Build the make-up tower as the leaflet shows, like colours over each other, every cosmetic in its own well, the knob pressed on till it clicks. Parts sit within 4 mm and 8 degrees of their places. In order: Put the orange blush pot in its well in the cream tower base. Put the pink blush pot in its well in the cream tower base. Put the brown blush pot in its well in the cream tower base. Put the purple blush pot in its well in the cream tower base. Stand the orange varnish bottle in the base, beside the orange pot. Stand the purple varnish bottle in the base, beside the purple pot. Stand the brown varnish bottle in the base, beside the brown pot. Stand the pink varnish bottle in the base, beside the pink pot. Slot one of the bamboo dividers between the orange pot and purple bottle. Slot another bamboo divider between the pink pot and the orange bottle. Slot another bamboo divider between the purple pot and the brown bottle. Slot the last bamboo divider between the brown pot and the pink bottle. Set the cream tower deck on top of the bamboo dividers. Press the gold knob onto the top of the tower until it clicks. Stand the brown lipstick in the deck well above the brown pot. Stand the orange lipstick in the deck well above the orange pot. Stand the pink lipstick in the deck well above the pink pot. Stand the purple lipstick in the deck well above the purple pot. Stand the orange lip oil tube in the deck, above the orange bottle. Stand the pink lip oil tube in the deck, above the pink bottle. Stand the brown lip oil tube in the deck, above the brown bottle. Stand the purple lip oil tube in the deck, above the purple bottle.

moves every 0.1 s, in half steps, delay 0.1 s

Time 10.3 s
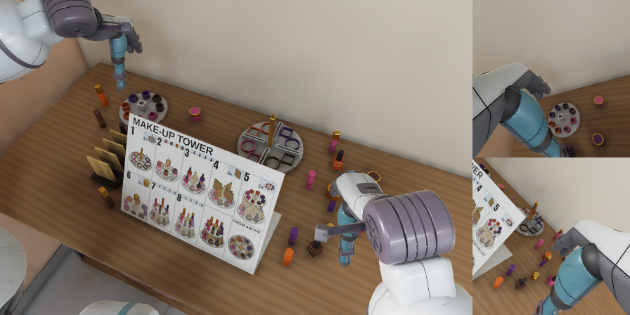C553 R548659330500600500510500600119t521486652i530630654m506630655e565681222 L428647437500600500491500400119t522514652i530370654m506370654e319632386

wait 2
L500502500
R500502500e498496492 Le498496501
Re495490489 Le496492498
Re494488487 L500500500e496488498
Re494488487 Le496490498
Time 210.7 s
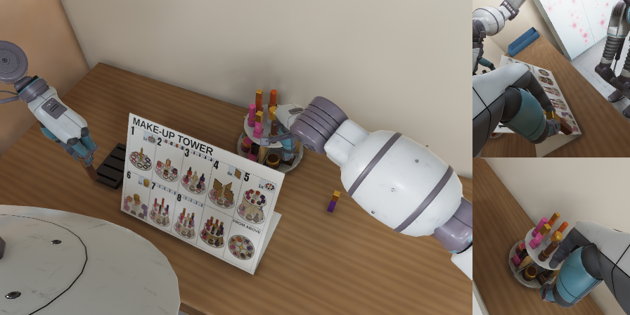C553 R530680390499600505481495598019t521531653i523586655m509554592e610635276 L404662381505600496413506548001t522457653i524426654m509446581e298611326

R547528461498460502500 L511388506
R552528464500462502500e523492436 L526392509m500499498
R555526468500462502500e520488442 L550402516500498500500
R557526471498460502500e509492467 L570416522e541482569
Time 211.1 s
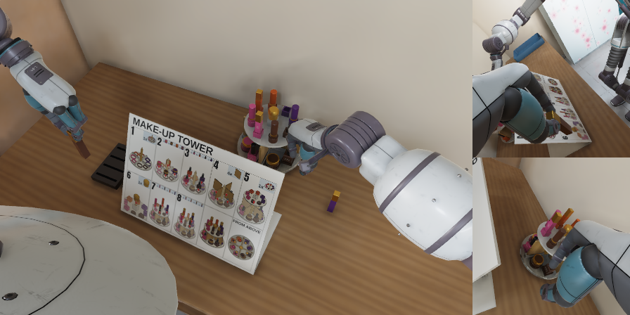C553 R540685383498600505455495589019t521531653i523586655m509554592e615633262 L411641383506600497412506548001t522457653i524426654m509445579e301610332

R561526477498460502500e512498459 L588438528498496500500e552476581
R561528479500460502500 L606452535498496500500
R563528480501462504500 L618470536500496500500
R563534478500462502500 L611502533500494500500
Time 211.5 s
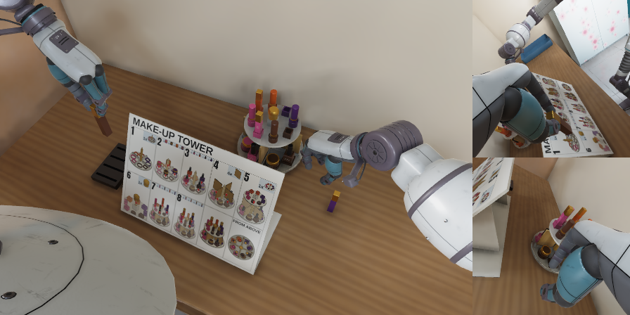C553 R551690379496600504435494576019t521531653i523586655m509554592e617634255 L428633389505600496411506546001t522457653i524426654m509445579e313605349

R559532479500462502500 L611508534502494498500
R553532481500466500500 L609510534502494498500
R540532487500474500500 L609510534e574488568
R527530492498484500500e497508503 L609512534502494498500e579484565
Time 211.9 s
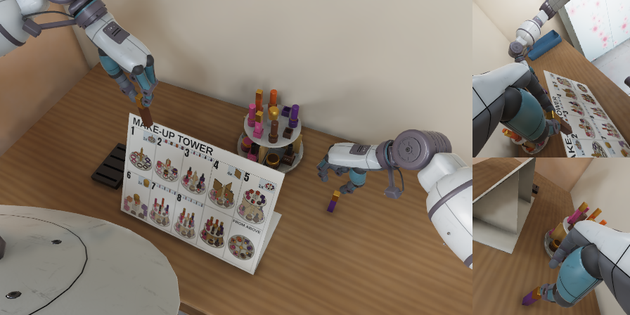C553 R562697375494600504418493557019t521531653i523586655m509554592e617638252 L453635396505600496410506542001t522457653i524426654m509445579e328603365

R512518498498492500500 L611512534502494498500e580490561
R504502499 L611508534502494498500e588490559
L609514532e587496555
L609510534502494498500e590492550
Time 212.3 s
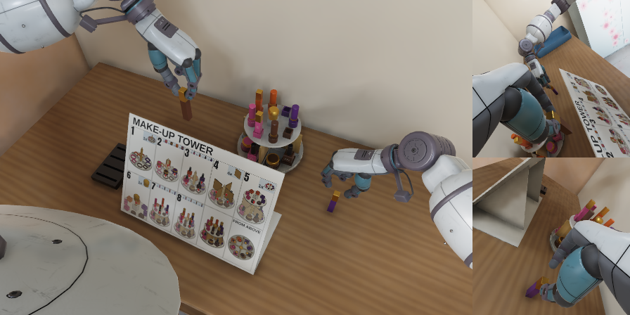C553 R563698375494600503417493556019t521531653i523586655m509554592e616638253 L476637403506600496408507539001t522457653i524426654m509445579e346600377

L609514532502494498500e592494546
L611512534502494498500e597494543
L611512534502494498500e598496538
L611514534502494500500e599498534
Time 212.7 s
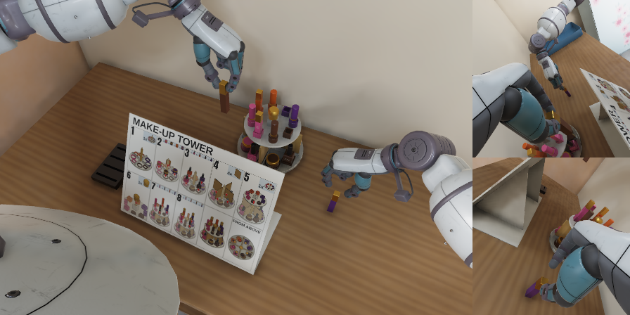C553 R563698375494600503417494556019t521531653i523586655m509554592e616638253 L496638409506600496407507536001t522457653i524426654m509445579e365599386

L609516534504494499500e600500530
L609520534e602506525
L605534531502496498500e596512520
L598552530502494498500e589520516
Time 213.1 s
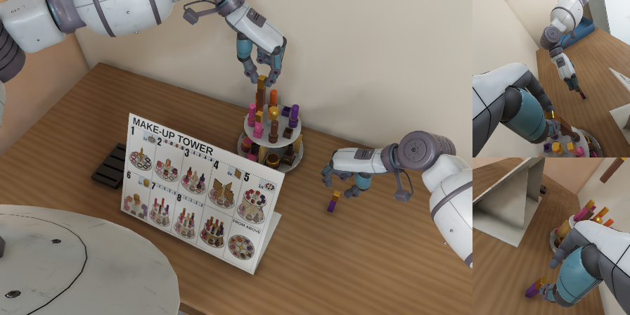C553 R563699375494600503417494556019t521531653i523586655m509554592e616638253 L517642415506600496406507533001t522457653i524426654m509445579e387599391

L585572527e578530512
L568586522502496498500e565540509
R500500500 L546600515e542548505
L526600509
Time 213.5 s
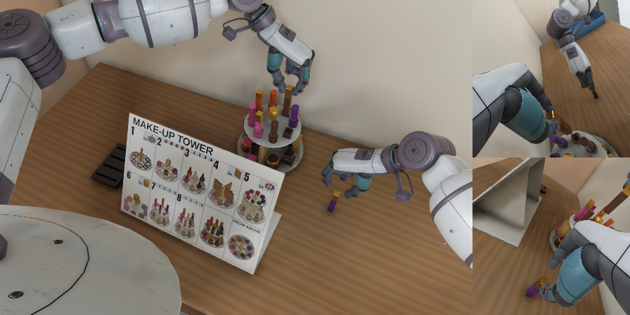C553 R563699375494600503417494556019t521531653i523586655m509554592e616638253 L533660420506600496405507531001t522457653i524426654m509445579e401606393

L509584504
L502558502
L498528500
hold
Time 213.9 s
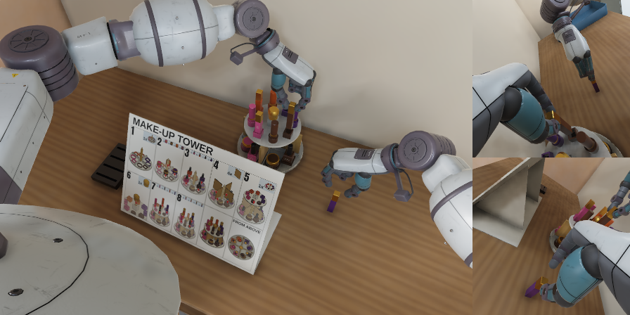C553 R563698375494600503417494556019t521531653i523586655m509554592e616638253 L533671420507600497405507531001t522457653i524426654m509445579e402613393

hold
hold
L500502500502500500500
L500504502502500502500
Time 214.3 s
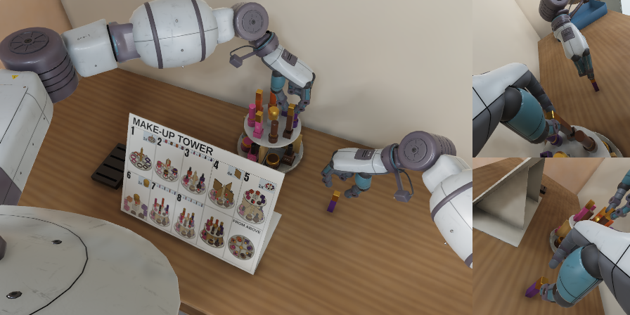C553 R563699375494600503417494556019t521531653i523586655m509554592e616638253 L533671420507600497405507531001t522457653i524426654m509445579e402613393

L500508500
L500512500
L500516500
L500514500e502502500
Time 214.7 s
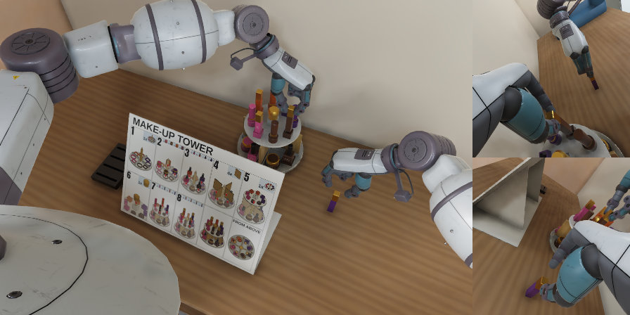C553 R563699375494600503417494556019t521531653i523586655m509554592e616638253 L533673420506600498405507531001t522457653i524426654m509445579e402614393

L500518500e502502500
L500522500
L500524500
L500516500
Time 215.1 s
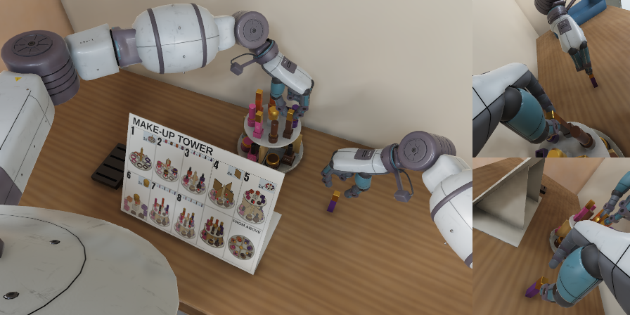C553 R563699375494600503417494556019t521531653i523586655m509554592e616638253 L533677420506600498405506531001t522457653i524426654m509445579e402616393

L500508500
hold
hold
hold
R502518500t500503500i500497500 Lt501494498i501506498
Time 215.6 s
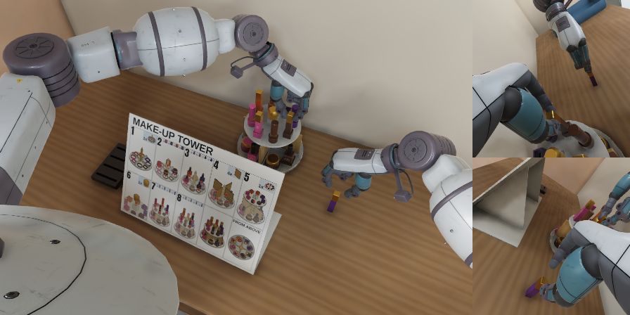C553 R563699375494600503417494556019t521531653i523586655m509554592e616638253 L533678420506600498405507531001t522457653i524426654m509445579e402616393

R504536501t500504500i500496500 L500498500t500501500i500501500
R504544499500502500500t500504500i500496500 Li500499500
R502538500t500504500i501496500
R500522500t500503500i501496500 Lt500500499i500499500
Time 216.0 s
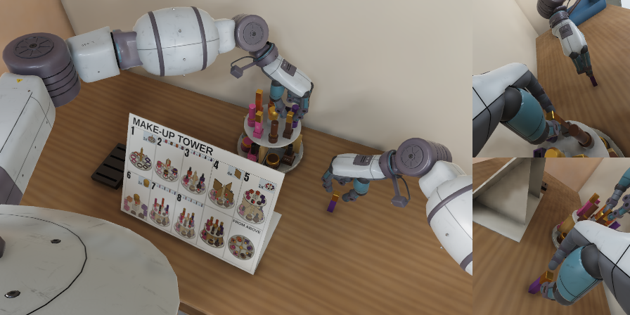C553 R564707375494600503418494556011t522536653i523581655m509554592e616641253 L533678420506600498405507531004t521459653i524424654m509445579e402616393

Rt500503500i501496500 Lt500501500i500499500
R498500500t500503500i500496500 Lt500505500i499495500m500500501
Rt500504500i500496500 L500496500t500507501i499493500m500503504
Ri500496500 L500482500i499495500m500501509
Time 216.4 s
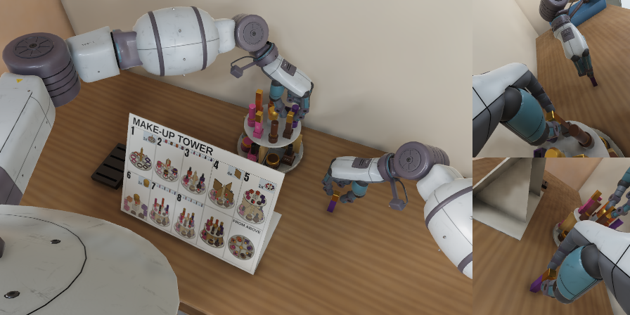C553 R563707375494600503418494556005t522540653i524576655m509554592e615642253 L533677420506600498405507531011t521464653i523418654m509447581e402616393

Rt499504500i500496500 L498462500m500500506
Rt499504500i500498500 L482438502500498500500m500499506e480464500
R502498502t500504499i501496499 L462428502500494500500e459456499
R506486509500504500500t501508497i501491497m500500497 L431438504500490500500e429460495
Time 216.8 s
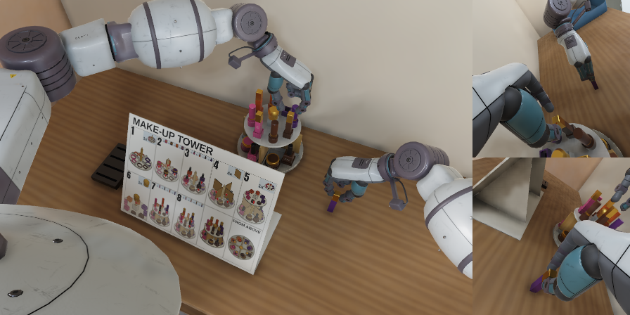C553 R564707375494600503418493557002t521541653i524574655m509554592e615642253 L529665421506600499404507528014t521466653i523417655m509446588e398610393

R513472524500510500500t501512496i502486495m500499496 L409462505498488502500m500500503e412474490
R526462548500520498500e499480525 L393484508498486502500e399484487
R540462571498528498500t501513496i502487496m500500496e498478537 L391492509498486502500m500500503e399490478
R549464586498534498500m500500496e494480546 L391496509498486502500m500499502e398492475
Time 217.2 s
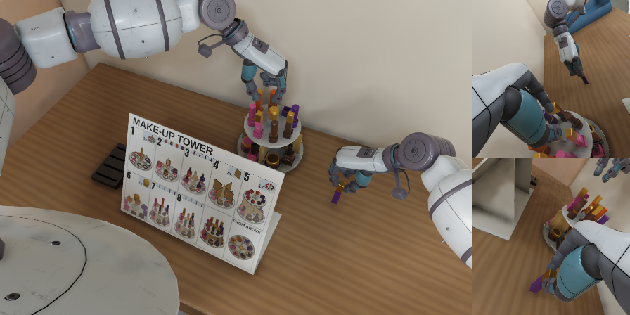C553 R570699386495600503427494568001t521542653i524573654m509554587e615638257 L507661422505600499402505519014t521466653i523417655m509446591e378606390

R549468588500538498500t502513496m500500496e492484547 L393498508497484503500m500499502e402494472
R543468587502540498500m500500496e490482547 L393496508498484502500e405494467
R538466584502540498500e488480548 L393492508498486502500e409494464
R530466582502538498500m500500496e488480550 L391494507499486504500e411496458
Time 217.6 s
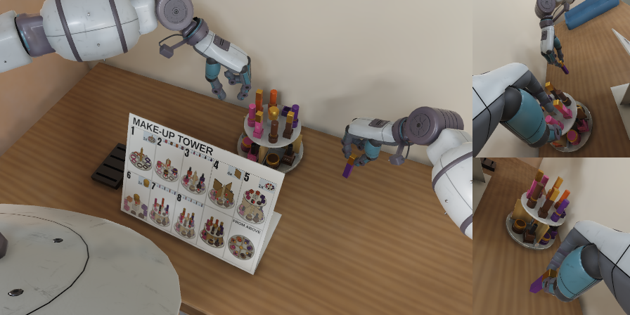C553 R578694401496600503446495584001t522542653i524573655m509554583e613635268 L488660424504600499401504509014t521466653i523417655m509445593e358605383

R523470577502538498500e486480550 L391496507499486504500e413498457
R514470575502538498500e486478548 L391498509498486502500e414500453
R507466572502540498500m500501498 L393494508500486502500
R496468566502540498500 L393496506499484504500
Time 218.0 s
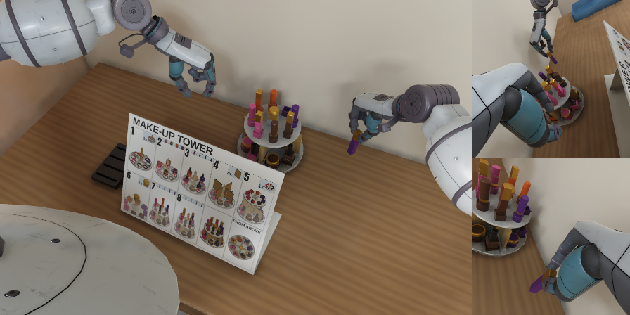C553 R581687418497600503473496596001t522542653i524573655m509554580e610631278 L463660425503600500400503497014t521466653i523417655m509445593e340605374

R487468562502540498500 L393494506499484504500
R474468559502538498500m500501499 L393494508498484502500e429504446
R462468553502538498500e476474550 L393496508500486502500e429502446
R446468546502538498500 L397496508500486502500e437500442
